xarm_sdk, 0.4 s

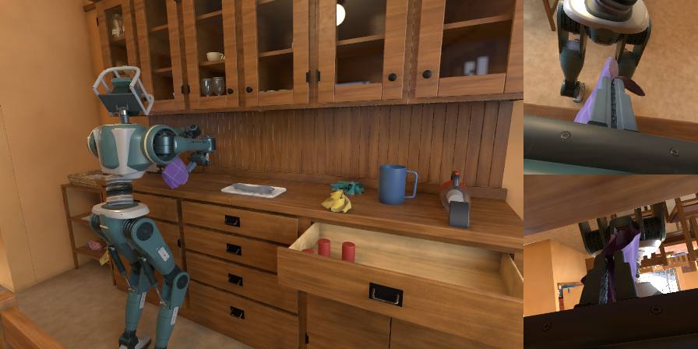R 414 -4 292, -78 6 -62, -6 -100 -2, 10. L 330 1 397, -77 5 -63, 6 100 1, 2. Base. Camera -851 -1266 599, 85 50 -20, 50 -87 -3
right.set_servo_cartesian([414.2, -4.2, 292.2, -178.1, 51.3, -1.7])
right.set_gripper_position(76)
left.set_servo_cartesian([330.1, 0.6, 397.1, 179.3, -50.6, 177.1])
left.set_gripper_position(19)
base.move(0.0, 0.0, 0.0)

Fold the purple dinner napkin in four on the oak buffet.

right.set_servo_cartesian([412.4, -3.4, 291.6, -177.9, 51.7, -1.6])
right.set_gripper_position(11)
left.set_servo_cartesian([329.0, 0.2, 397.4, 179.3, -51.8, 177.1])
left.set_gripper_position(0)
base.move(0.1, -0.1, 0.0)
